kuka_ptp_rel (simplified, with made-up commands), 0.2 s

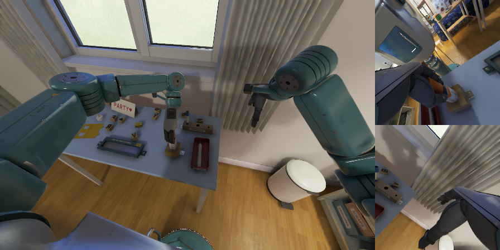R joints 73 19 -45 105 33 -109 50, 565 -107 247, 0 0 -100, 100 0 0, 96, tips 15 -12 123, 21 106 124, 4 106 125. L joints 96 30 -98 74 121 -99 -121, 467 183 120, 0 0 -100, 96 26 0, 21, tips 16 -28 124, 25 -63 125, 6 -65 124. Torso joints 253. Base. Camera 167 23 547, 66 20 -73, 29 -96 0

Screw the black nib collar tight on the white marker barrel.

L: PTP_REL {A1 -0.05, A2 0.08, A3 0.19, A4 -0.03, A5 0.19, A6 0.27, A7 0.71}
L: GRIP(7.7)
L: SET_thumb({thumb_x -0.4, thumb_y 13.5, thumb_z 3.6})
L: SET_index({index_x 1.8, index_y -7.7, index_z 2.4})
L: SET_middle({middle_x 0.1, middle_y -5.9, middle_z 2.0})
